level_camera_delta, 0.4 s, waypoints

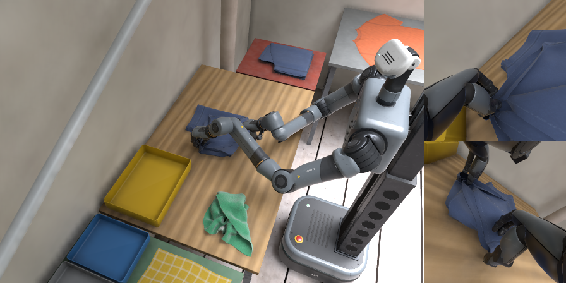R 165 1204 1073, -3 100 3, -75 -4 66, 54, tips 17 11 124, 27 82 124, 6 82 124, -16 82 121. L -57 1200 1046, -6 100 3, 86 7 -50, 0, tips 17 -38 123, 24 -55 124, 6 -54 125, -13 -48 121. Base. Camera 1234, 0 75 66, 100 0 0

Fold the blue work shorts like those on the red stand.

R500505500500502500501t500500500i500500500m500500500r500500500 L500500500t505463480i498521490m500513493r500500500 B500500500
